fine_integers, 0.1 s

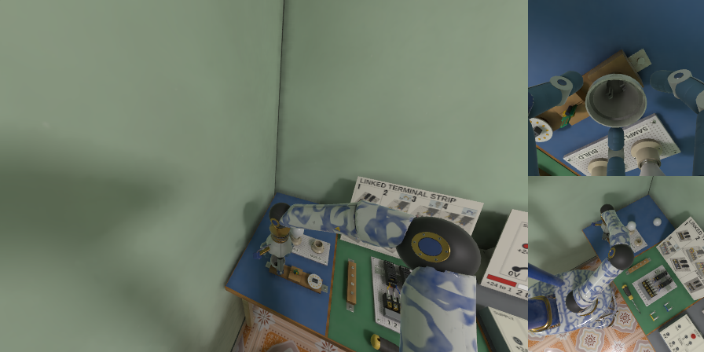R 315 381 68, 0 -1 -100, 75 66 -1, 71, tips 0 -43 147, 38 22 147, -38 22 147. Base. Camera 8 205 723, 63 50 -59, 62 -78 0
31541,38149,6819,-12877,-28645,115,7090,0,-4270,14679,3796,2195,14673,-3790,2196,14674,0,0,0

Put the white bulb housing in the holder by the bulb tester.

31542,38149,6819,-12994,-28592,118,5404,0,-3470,14679,3096,1795,14673,-3090,1796,14674,7,3,0
